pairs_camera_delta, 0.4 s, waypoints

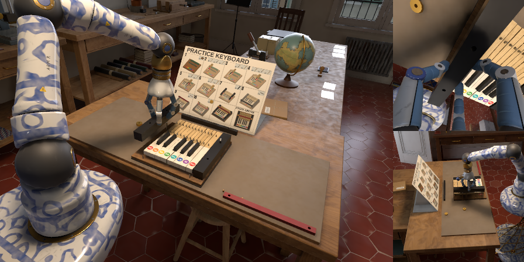R -131 -51 916, -11 84 52, 88 33 -35, 44, tips 0 -26 148, 27 17 146, -28 17 147. Base. Camera 585, 5 -83 -55

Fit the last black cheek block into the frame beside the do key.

position x=+0 y=+4 z=+1 rotation rx=-1.1 ry=-0.6 rz=+0.9 grip=-15 thumb thumb_x=+0 thumb_y=+23 thumb_z=-10 index index_x=-6 index_y=-16 index_z=-4 middle middle_x=+7 middle_y=-16 middle_z=-4 | base forward=+0 left=+0 turn_left=+0.0
